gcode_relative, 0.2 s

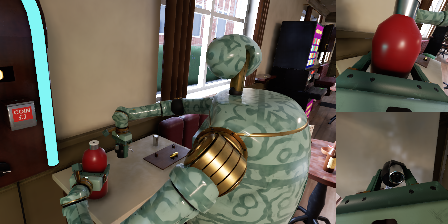R 581 -209 62, 0 0 -100, 95 -32 1, 51. L 549 28 123, 37 -93 0, -93 -37 -1, 93. Base. Camera 3 649 647, 35 -88 -32, -92 -38 6

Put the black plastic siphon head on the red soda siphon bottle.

T1 G91 G1 X-0.6 Y12.7 Z28.3 A-0.2 B0.0 C16.1 S43.1
T2 G91 G1 X0.0 Y0.0 Z0.0 A0.0 B0.0 C0.0 S82.7
